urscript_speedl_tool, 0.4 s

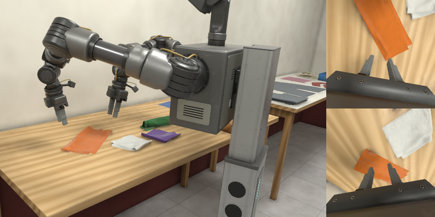R -207 431 1335, -17 98 -14, 63 0 -78, 39. L -392 429 1186, 17 97 14, 63 0 -78, 39. Base. Camera 1346, 2 28 96, 100 -7 0

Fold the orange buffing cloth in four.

speedl(in_tool([-0.036, 0.017, 0.023, 0.07, 0.00, 0.34]), a=5) # right
rq_move(158) # right
speedl(in_tool([0.029, -0.036, 0.021, -0.08, 0.00, 0.36]), a=5) # left
rq_move(158) # left
set_base([0.000, 0.000, 0.000])
